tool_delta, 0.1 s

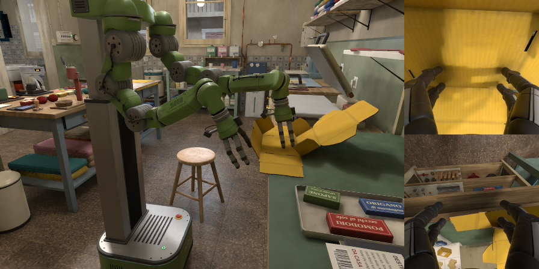R 144 361 828, 51 86 -3, 24 -11 96, 105, tips 18 -60 146, 18 60 147, -18 60 147, -18 -61 147. L 360 377 1019, 23 97 -7, 25 1 97, 106, tips 19 61 146, 18 -61 146, -18 -61 146, -18 60 147. Base. Camera 1218, 0 33 94, 100 0 0

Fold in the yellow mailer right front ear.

R499500501500500500501t500500500i500500500m500500499r500500500 L506501516500500500498t499498502i500500501m500500500r500500500 B500500500
